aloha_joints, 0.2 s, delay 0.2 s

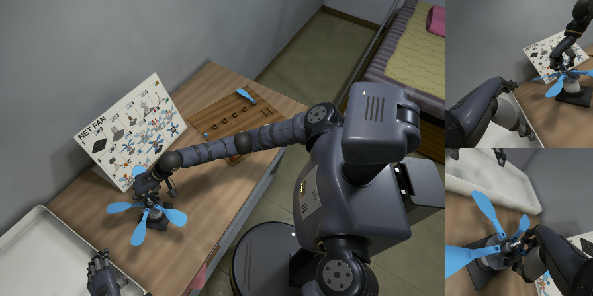R joints 43 11 -39 82 25 -72 11, 642 -51 113, 5 -4 -100, 90 44 3, 2, tips 17 35 106, 19 58 105, 6 45 63, -10 43 56, -22 42 51. L joints 48 41 -46 64 120 -46 -56, 667 213 152, 17 -54 -82, -67 55 -50, 96, tips 15 12 123, 21 -106 124, 4 -106 125, -13 -107 122, -28 -104 102. Torso joints 723. Base. Camera 358 361 1088, 2 -57 -82, -99 -11 5
[0.835, 0.715, -0.801, 1.114, 2.100, -0.811, -0.975, 1.00, 0.015, 0.012, 0.123, 0.021, -0.106, 0.124, 0.004, -0.106, 0.125, -0.013, -0.107, 0.122, -0.028, -0.104, 0.102, 0.756, 0.199, -0.684, 1.427, 0.429, -1.263, 0.188, 0.02, 0.017, 0.035, 0.106, 0.019, 0.058, 0.105, 0.006, 0.045, 0.063, -0.010, 0.043, 0.056, -0.022, 0.042, 0.051, 0.723, 0.000, 0.000, 0.000]

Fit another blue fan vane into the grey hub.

[0.837, 0.712, -0.802, 1.109, 2.099, -0.812, -0.976, 1.00, 0.015, 0.012, 0.123, 0.021, -0.106, 0.124, 0.004, -0.106, 0.125, -0.013, -0.107, 0.122, -0.028, -0.104, 0.102, 0.742, 0.205, -0.666, 1.431, 0.446, -1.249, 0.191, 0.00, 0.019, 0.046, 0.100, 0.020, 0.051, 0.103, 0.006, 0.045, 0.063, -0.011, 0.043, 0.055, -0.021, 0.041, 0.051, 0.723, 0.000, 0.000, 0.000]
